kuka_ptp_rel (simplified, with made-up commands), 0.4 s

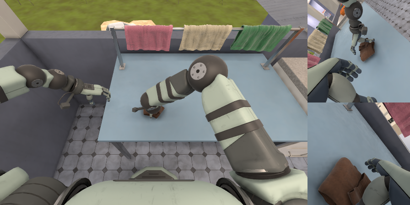R joints 106 -13 41 93 49 21 22, 502 10 836, 0 1 -100, 100 -9 0, 81, tips 13 -31 89, 18 110 90, 3 111 91, -10 111 88. L joints 131 60 34 108 30 -27 -106, 459 254 962, 0 0 -100, -35 94 0, 56, tips 12 -5 104, 18 -74 105, 3 -73 105, -11 -74 102. Torso joints 757. Base. Head 0 57. Camera 125 2 1477, 54 0 -84, 0 -100 0

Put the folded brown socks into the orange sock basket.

R: PTP_REL {A1 -6.56, A2 0.92, A3 0.23, A4 -4.18, A5 0.32, A6 3.75, A7 -3.38}
L: PTP_REL {A1 -0.12, A2 0.00, A3 -0.01, A4 0.03, A5 -0.08, A6 0.11, A7 -0.03}
L: GRIP(55.9)
SET_torso({t1 0.9})
